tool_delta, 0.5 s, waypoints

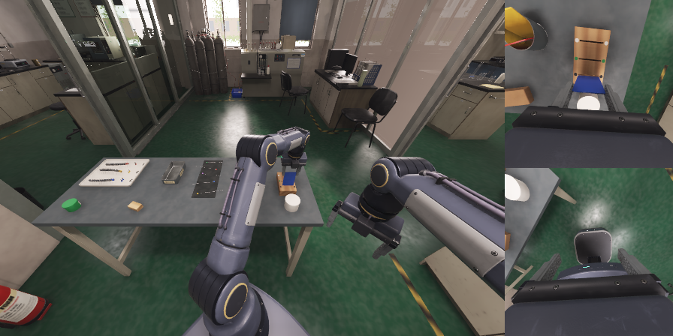R 265 431 219, 0 100 0, 71 0 -71, 110. L 192 577 631, 0 100 9, 100 0 0, 59. Camera 722, 0 65 76, 100 0 0

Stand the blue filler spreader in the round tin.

R500500500500500500500 L544428437503502480490
